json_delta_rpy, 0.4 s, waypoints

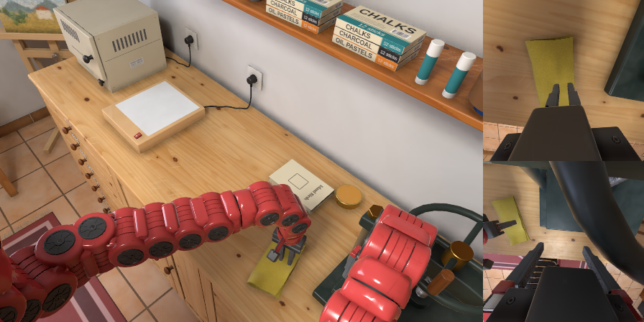R 683 -204 235, 0 0 -100, 0 -100 0, 80. L 688 9 52, 3 -1 -100, 29 -96 1, 16. Camera 270 -251 1002, 45 49 -75, 73 -68 0

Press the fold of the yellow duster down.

{"right": {"position": {"x": -0.6, "y": 0.0, "z": 0.3}, "rotation": {"roll": -0.1, "pitch": 0.0, "yaw": 0.0}}, "left": {"position": {"x": -15.6, "y": 46.6, "z": -18.7}, "rotation": {"roll": 0.4, "pitch": 1.3, "yaw": -0.1}}}
